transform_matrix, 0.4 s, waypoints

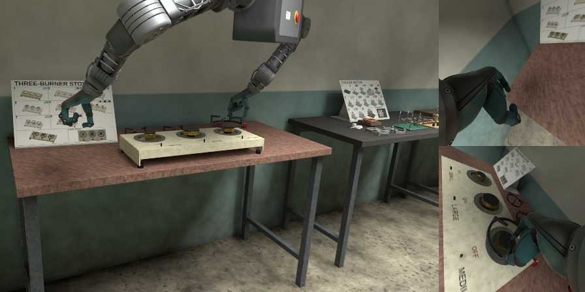R 185 -270 152, 1 0 -100, 99 15 1, 24, tips 13 20 124, 14 74 125, 6 45 62, -11 43 55. L 486 399 176, 0 -1 -100, -92 -39 0, 18, tips 17 -24 106, 17 -71 107, 6 -43 74, -10 -40 66. Base. Camera -439 1311 490, 39 -88 -27, -90 -42 6
right matrix: -0.154 0.988 0.007 0.185 0.988 0.154 -0.002 -0.270 -0.003 0.006 -1.000 0.152; gripper: 0.024; thumb: 0.013 0.020 0.124; index: 0.014 0.074 0.125; middle: 0.006 0.045 0.062; ring: -0.011 0.043 0.055
left matrix: 0.386 -0.923 0.005 0.486 -0.923 -0.386 -0.009 0.399 0.010 -0.001 -1.000 0.176; gripper: 0.018; thumb: 0.017 -0.024 0.106; index: 0.017 -0.071 0.107; middle: 0.006 -0.043 0.074; ring: -0.010 -0.040 0.066
base: 0.000 0.000 0.000

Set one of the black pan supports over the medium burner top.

right matrix: -0.176 0.984 0.005 0.178 0.984 0.176 -0.004 -0.273 -0.005 0.004 -1.000 0.153; gripper: 0.009; thumb: 0.016 0.049 0.115; index: 0.019 0.045 0.116
left matrix: 0.386 -0.923 0.005 0.487 -0.923 -0.386 -0.008 0.399 0.010 -0.001 -1.000 0.177; gripper: 0.019
